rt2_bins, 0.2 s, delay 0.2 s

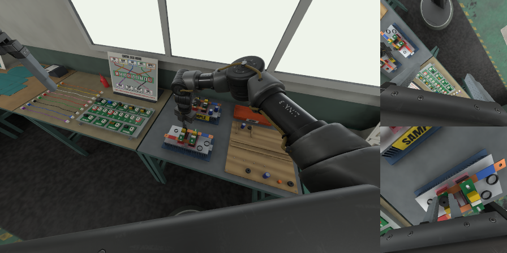R 587 -49 947, 0 0 -100, -69 -72 0, 24. L 400 321 1362, 0 0 -100, -22 98 0, 110. Base. Camera 124 -10 1532, 61 -8 -79, -14 -99 0

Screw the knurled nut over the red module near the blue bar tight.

0 129 128 128 129 127 169 165 128 128 128 128 128 128 0 128 128 128
